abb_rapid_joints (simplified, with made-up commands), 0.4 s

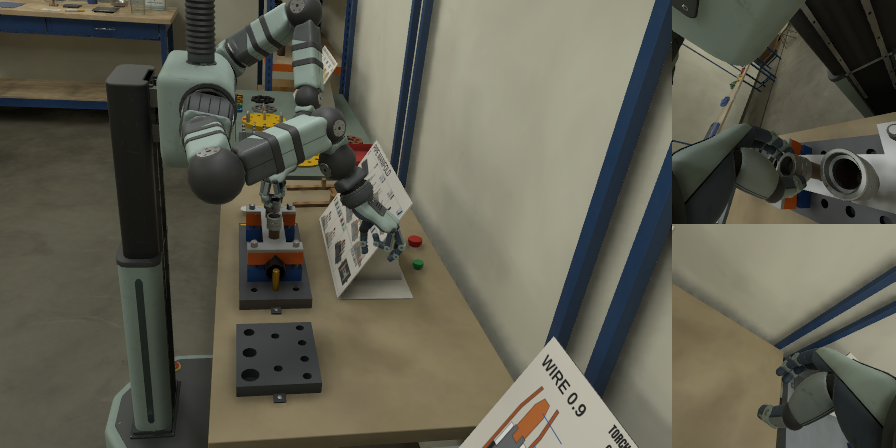R joints 170 89 26 126 84 23 -32, 408 -430 250, 0 0 -100, 90 -43 0, 40, tips 13 13 105, 20 66 106, 6 65 105, -9 34 55. L joints 132 -8 43 124 -12 -16 -96, 225 -83 190, 3 -5 -100, 71 70 -1, 25, tips 13 -20 104, 20 -57 105, 5 -57 105, -8 -36 47. Torso joints 820. Base. Camera 131 -1363 808, 17 87 -46, 98 -15 8
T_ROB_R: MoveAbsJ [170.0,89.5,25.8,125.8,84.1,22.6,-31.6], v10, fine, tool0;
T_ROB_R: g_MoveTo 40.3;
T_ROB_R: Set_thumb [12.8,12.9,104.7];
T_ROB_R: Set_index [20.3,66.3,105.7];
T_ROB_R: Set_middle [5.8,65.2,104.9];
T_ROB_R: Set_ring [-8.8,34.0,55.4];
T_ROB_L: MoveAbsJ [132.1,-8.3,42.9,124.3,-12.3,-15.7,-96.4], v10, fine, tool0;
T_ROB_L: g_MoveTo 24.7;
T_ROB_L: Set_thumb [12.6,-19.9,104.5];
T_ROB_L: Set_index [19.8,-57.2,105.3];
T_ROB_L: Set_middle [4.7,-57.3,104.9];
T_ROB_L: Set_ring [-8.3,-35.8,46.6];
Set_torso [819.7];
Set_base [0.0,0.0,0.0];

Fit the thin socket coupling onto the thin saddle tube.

T_ROB_R: Set_thumb [12.8,12.5,104.7];
T_ROB_R: Set_index [20.3,66.0,105.7];
T_ROB_R: Set_middle [5.8,64.8,104.9];
T_ROB_R: Set_ring [-8.8,34.1,54.8];
T_ROB_L: MoveAbsJ [129.9,-9.4,41.6,123.8,-12.5,-13.9,-98.0], v40, fine, tool0;
T_ROB_L: g_MoveTo 10.0;
T_ROB_L: Set_thumb [13.8,-31.5,101.9];
T_ROB_L: Set_index [18.8,-50.0,103.5];
T_ROB_L: Set_middle [4.7,-52.3,103.1];
T_ROB_L: Set_ring [-8.2,-35.4,47.0];
Set_base [-0.2,0.0,0.0];
